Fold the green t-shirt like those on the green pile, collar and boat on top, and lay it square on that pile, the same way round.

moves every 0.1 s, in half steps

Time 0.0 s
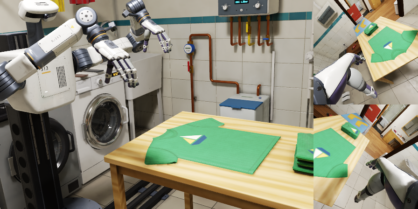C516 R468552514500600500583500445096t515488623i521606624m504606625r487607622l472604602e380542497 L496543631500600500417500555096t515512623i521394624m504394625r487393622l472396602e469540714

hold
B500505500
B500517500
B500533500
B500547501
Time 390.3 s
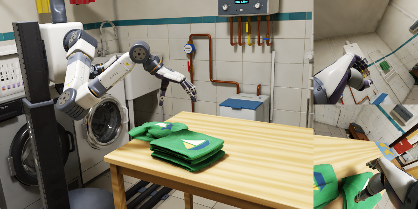C516 R514578540508600500600492503096t515488623i521606624m504606625r487607622l473601604e419577544 L450579744590541517460591492040t515481624i521425625m504426625r487425621l473423609e324608710

R533500545500492500500 B500500478
R536500548501492499500 B500500477
R536500548501490499500 B500500476
R537500550500490500500 B500500476
R539500551500490500500 B500500475
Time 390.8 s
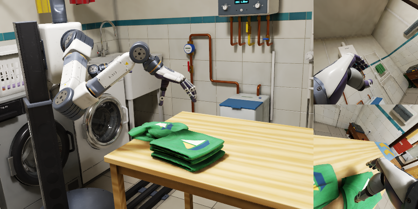C516 R514578540508600500600492503096t515488623i521606624m504606625r487607622l473601604e417576539 L458579736591541509459591496040t515481624i521425625m504426625r487425621l473423609e329608714

R540500553500490500500 B500500475
R540500553500488500500 B500500474
R539500551500488500500 B500500475
R539500551501490499500 B500500474
R539500551501490499500e529480490 B500500475
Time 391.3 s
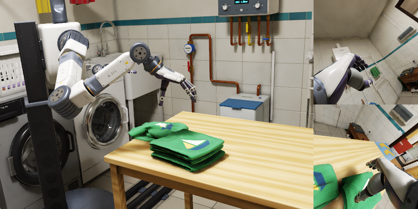C516 R514578540508600501600492503096t515488623i521606624m504606625r487607622l473601604e415572534 L465579728591541501459591500040t515481624i521425625m504426625r487425621l473423609e335608718

R539500551500490500500 B500500475
R537500550500490500500 B500500476
R537500550500490500500 B500500476
R536500548500490500500 B500500477
R533500543500492500500 B500500478
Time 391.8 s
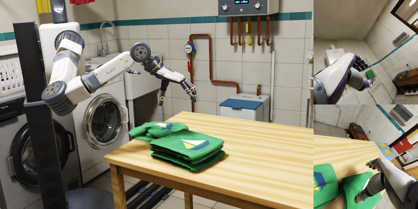C516 R514578540508600500600492503096t515488623i521606624m504606625r487607622l473601604e412567528 L471579720591541493459591503040t515481624i521425625m504426625r487425621l473423609e341608721

R532500541501492499500 B500500479
R529500538501492499500 B500500481
R528498537500492500500 B500500482
R525500534500494500500 B500500484
R523500531500494500500 B500500485
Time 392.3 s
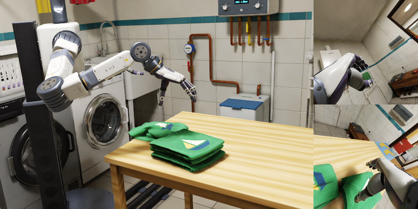C516 R514578540508600501600492502096t515488623i521606624m504606625r487607622l473601604e410561523 L476579713590541487459591506040t515481624i521425625m504426625r487425621l473423609e345608723

R520500528500494500500 B500500487
R517500522 B500500488
R515500519499496499500 B500500490
R512500516 B500500492
R509498513500498500500 B500500494
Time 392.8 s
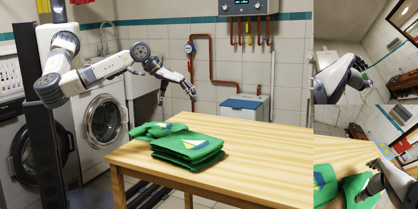C516 R514578540509600500600491502096t515488623i521606624m504606625r487607622l473601604e409557521 L478579710590541484460591507040t515481624i521425625m504426625r487425621l473423609e348608724

R507500507
R503500503501498499500 B500500498
hold
R500500500500500500500
hold
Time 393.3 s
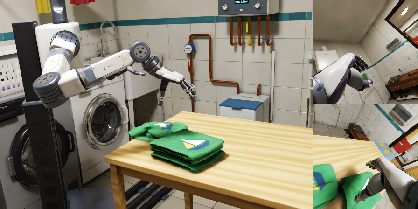C516 R514578539509600500600491503096t515488623i521606624m504606625r487607622l473601604e409557520 L478579709590541483460591508040t515481624i521425625m504426625r487425621l473423609e349608724

hold
hold
R500498500 L500498500
Re504506499 Le506516483
Re506514497 Le513532472
Re509520498 Le519544464
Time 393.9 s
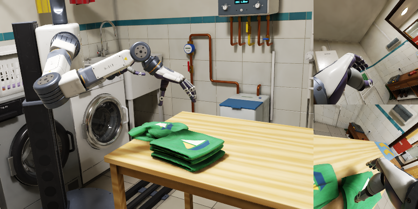C516 R514578540508600500600492502096t515488623i521606624m504606625r487607622l473601604e409558520 L478579709590541483460591508040t515481624i521425625m504426625r487425621l473423609e350611722

Re510522496 Le523548463
Re510522496 Le527550464
Re509520498 Le527546470
R500500500e509516498 L500500500e522538477
R500502500e506512497 Le516526485
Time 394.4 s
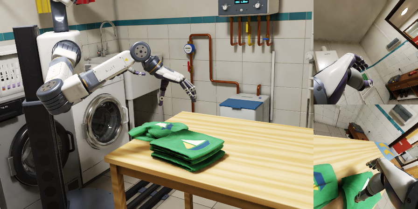C516 R514578540509600500600491502096t515488623i521606624m504606625r487607622l473601604e412563519 L478578709590541483460591508040t515481624i521425625m504426625r487425621l473423609e356622714

hold
hold
hold
hold
hold
hold
